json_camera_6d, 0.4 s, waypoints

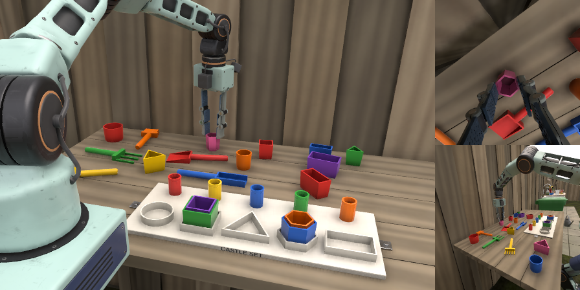R -13 -46 1085, -1 92 39, 83 23 -51, 36. Base. Camera 1202, 1 -92 -39
{"arm": {"position": [-0.013, -0.046, 1.085], "rotation": [0.563, -0.315, 0.764, 0.826, 0.231, -0.514], "gripper": 0.036}, "base": [0.000, 0.000, 0.000]}

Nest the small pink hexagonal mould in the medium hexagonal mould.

{"arm": {"position": [-0.013, -0.046, 1.085], "rotation": [0.563, -0.316, 0.763, 0.826, 0.231, -0.514], "gripper": 0.031}, "base": [0.000, 0.000, 0.000]}
